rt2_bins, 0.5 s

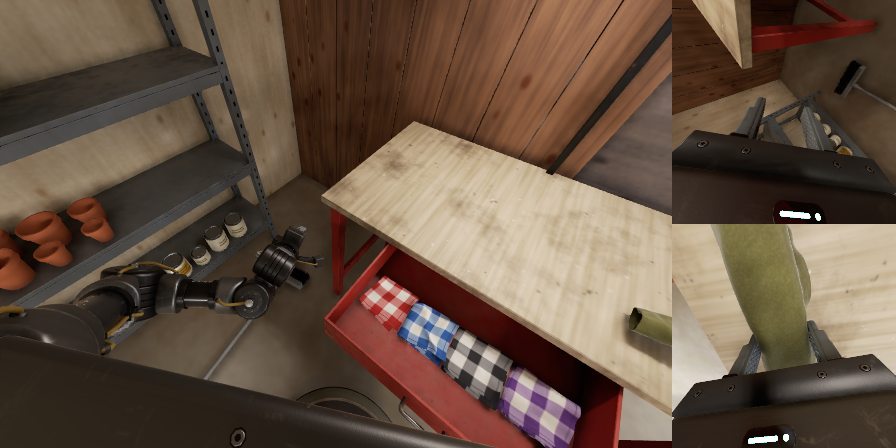R 411 -757 882, 0 0 -100, 91 -42 0, 61. L 544 207 851, 80 6 -60, -59 32 -74, 50. Base. Camera 126 13 1459, 63 12 -77, 18 -98 0

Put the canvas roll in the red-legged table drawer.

0 125 148 148 127 128 162 128 128 128 128 128 128 128 138 128 128 128
